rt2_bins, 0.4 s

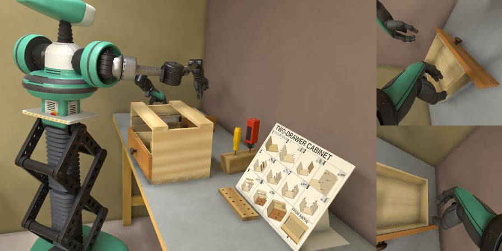R 671 -356 205, 4 -13 -99, 96 27 0, 34, tips 15 22 124, 24 72 125, 6 71 126, -10 40 66, -21 39 59. L 516 -168 130, 30 30 -90, -71 70 0, 34, tips 15 -22 124, 23 -71 126, 6 -72 125, -10 -40 66, -22 -38 59. Base. Camera -1147 -1206 646, 85 43 -30, 46 -89 5

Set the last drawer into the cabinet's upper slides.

0 135 127 117 153 134 81 165 128 128 128 128 128 128 128 128 128 128 128 128 128 128 128 128 128 128 128 128 128 165 128 128 128 128 128 128 128 128 128 128 128 128 128 128 128 128 128 128
